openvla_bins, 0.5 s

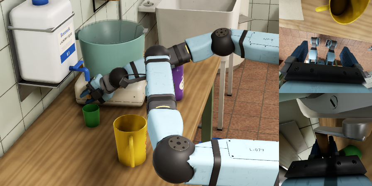R -204 14 1800, -75 41 52, 60 74 30, 22. L 58 53 1402, 5 88 48, 29 -47 83, 94. Camera 953, -5 -88 -48

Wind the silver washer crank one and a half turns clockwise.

164 104 107 128 124 136 55 128 128 128 128 128 128 255
